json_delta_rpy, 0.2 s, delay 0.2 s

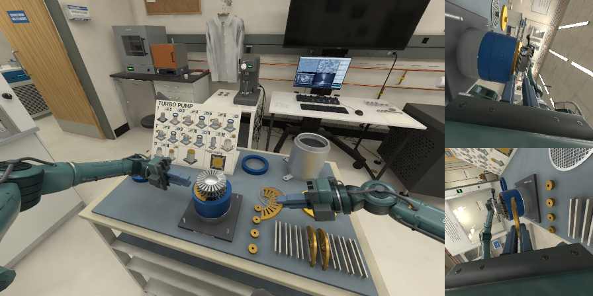R 447 -84 157, 8 91 -40, -2 -40 -92, 6. L 476 210 153, -15 -99 0, -1 0 100, 15. Base. Head 11 34. Camera 116 18 548, 81 16 -57, 20 -98 0

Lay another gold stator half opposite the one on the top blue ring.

{"right": {"position": {"x": 5.4, "y": 23.0, "z": -0.4}, "rotation": {"roll": 8.1, "pitch": -0.6, "yaw": 0.1}, "grip": 0.00}}
